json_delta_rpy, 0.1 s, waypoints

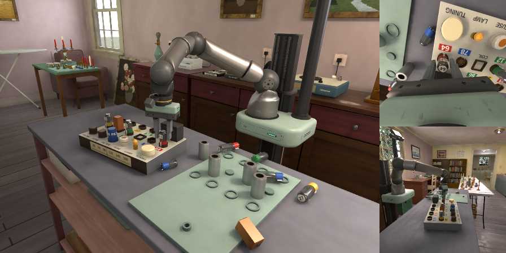R 602 -78 95, 0 0 -100, 47 -88 0, 34. Base. Camera 1118 555 460, -67 -65 -37, -70 71 2

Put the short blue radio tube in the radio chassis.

{"arm": {"position": {"x": 0.4, "y": 0.9, "z": 15.0}, "rotation": {"roll": 0.2, "pitch": 0.1, "yaw": 0.1}}}
